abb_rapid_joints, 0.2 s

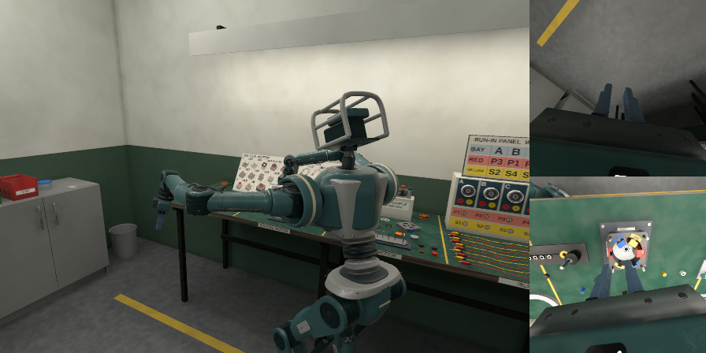R joints 108 24 -113 79 -71 78 -80, 536 -123 127, 2 0 -100, 76 65 1, 25. L joints 97 70 -94 72 -103 87 -105, 495 578 129, 10 24 -96, -96 29 -3, 22. Torso joints 329. Base. Camera -669 811 611, 82 -53 -23, -54 -84 2
T_ROB_R: MoveAbsJ [108.4,23.9,-113.4,79.3,-70.8,77.7,-80.4], vmax, fine, tool0;
T_ROB_R: g_MoveTo 24.8;
T_ROB_L: MoveAbsJ [96.6,70.3,-94.5,71.6,-102.6,86.6,-105.3], vmax, fine, tool0;
T_ROB_L: g_MoveTo 21.8;
Set_torso [329.1];
Set_base [0.0,0.0,0.0];

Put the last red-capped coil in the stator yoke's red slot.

T_ROB_R: MoveAbsJ [108.8,25.2,-114.3,78.9,-70.6,77.6,-72.8], vmax, fine, tool0;
Set_base [-0.2,-0.2,0.0];
